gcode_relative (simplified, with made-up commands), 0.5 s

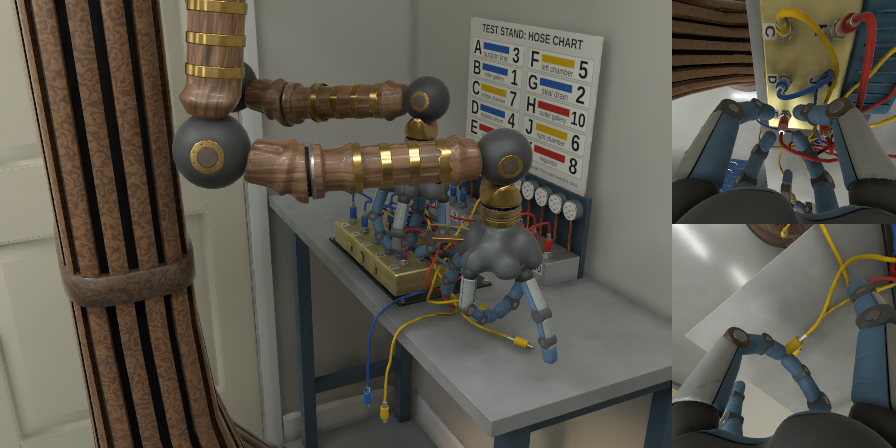R 411 -385 907, 7 7 -100, 98 16 8, 0, tips 0 -9 162, 116 0 177, 0 8 161, -115 0 177. L 387 -123 935, -14 0 -99, 71 70 -10, 42, tips 0 31 178, 31 0 178, 0 -31 178, -30 0 178. Camera -202 -1204 1485, 35 86 -38, 92 -39 -3

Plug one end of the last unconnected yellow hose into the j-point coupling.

T1 G91 G1 X-1.5 Y10.8 Z9.9 A2.2 B0.0 C-1.5 S0.0
T1 M100 (thumb) 0.0 -2.0 2.1
T1 M100 (index) -2.0 0.0 1.5
T1 M100 (middle) 0.0 4.0 4.1
T1 M100 (ring) 0.8 0.0 -0.2
T2 G91 G1 X1.8 Y-0.6 Z27.0 A0.0 B0.0 C0.0 S42.4
T2 M100 (thumb) 0.0 -9.5 -2.0
T2 M100 (index) -11.1 -0.2 -3.2
T2 M100 (middle) 0.0 11.3 -3.0
T2 M100 (ring) 11.8 -0.1 -3.3
